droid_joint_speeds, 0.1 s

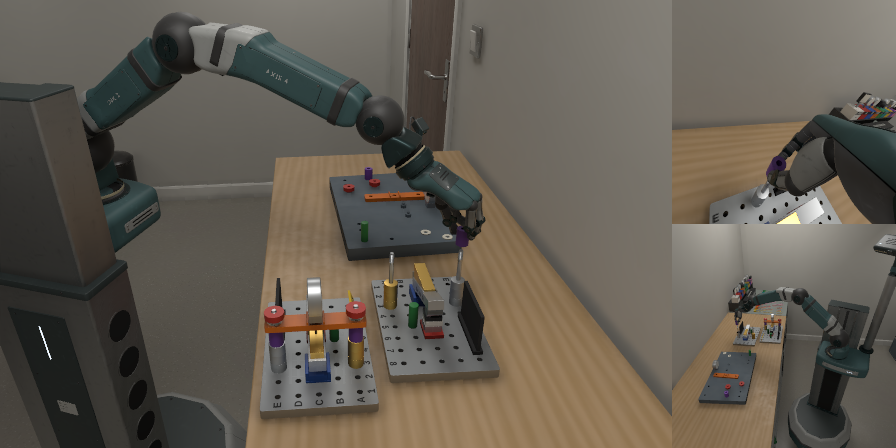R joints 93 47 66 25 29, 54 -754 167, 29 -16 -94, -44 -90 2, 7, tips 15 32 124, 16 62 125, 7 45 63. Torso joints 620. Base. Camera -759 -789 596, 84 27 -46, 29 -96 -2

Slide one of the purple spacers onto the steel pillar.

[-0.02, 0.00, 0.03, -0.08, -0.02, 1.00, 0.000, 0.000, 0.000, 0.000, 0.000, 0.000, 0.000, 0.000, 0.000, 0.000, 0.000, 0.000, 0.00]
